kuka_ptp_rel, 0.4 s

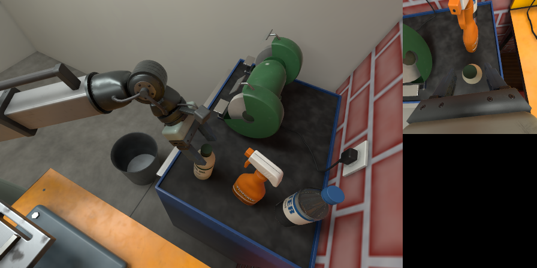R joints 57 105 159 161 -18 -72 -152, 490 -797 1046, 5 -61 -79, -100 -9 0, 66. Camera 268 -871 1488, 49 20 -85, 46 -89 6

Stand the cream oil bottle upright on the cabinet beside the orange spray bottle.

PTP_REL {A1 -1.34, A2 4.01, A3 -7.9, A4 -8.0, A5 -0.40, A6 -4.21, A7 -0.01}
